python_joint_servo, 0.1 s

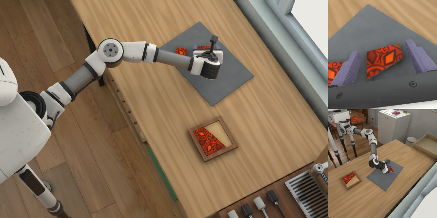R joints -7 99 107 63 126 92 -105, 961 -120 32, 54 59 -60, 74 -68 0, 77. Torso joints 477. Camera 110 -835 1716, 29 33 -90, 74 -67 -1
arm.servo_j([-0.126, 1.728, 1.866, 1.098, 2.197, 1.599, -1.827])
arm.gripper.move(0.077)
torso.move(0.477)

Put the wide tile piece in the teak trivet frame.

arm.servo_j([-0.126, 1.719, 1.871, 1.094, 2.203, 1.592, -1.830])
